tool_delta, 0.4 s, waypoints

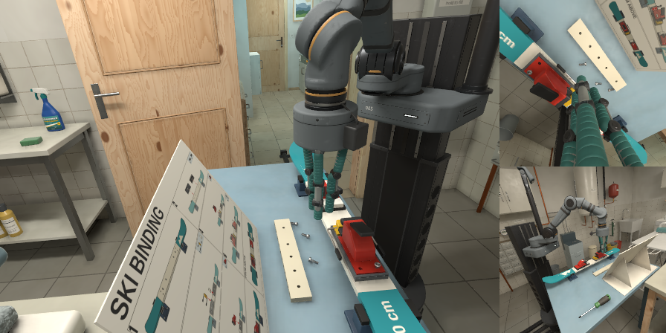R 114 317 444, 1 100 2, -99 1 -11, 21. Base. Camera 471, -3 45 89, 100 7 0

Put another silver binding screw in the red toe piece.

R490510605499501507500 B500500500
